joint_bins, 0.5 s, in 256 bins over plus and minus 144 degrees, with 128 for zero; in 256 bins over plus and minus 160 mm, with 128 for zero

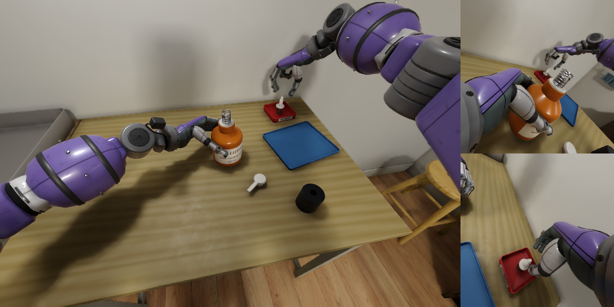R joints 121 39 -87 32 116 -66 -53, 693 -348 100, 0 0 -100, 76 65 0, 38, tips 15 20 125, 23 73 125, 6 73 126, -10 41 66. L joints 93 31 -78 88 116 -23 21, 536 -103 68, -36 -84 -40, -92 40 -1, 79, tips 16 6 125, 21 -87 126, 5 -88 126, -12 -87 122. Torso joints 354. Base. Head -15 48. Camera 183 -20 411, 64 -17 -74, -26 -97 0

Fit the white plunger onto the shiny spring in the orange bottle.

126 128 129 129 128 130 127 69 128 134 128 128 123 128 128 122 128 128 128 128 128 128 128 128 128 128 128 170 128 128 128 128 128 128 128 128 128 128 128 128 128 128 128 128 128 128
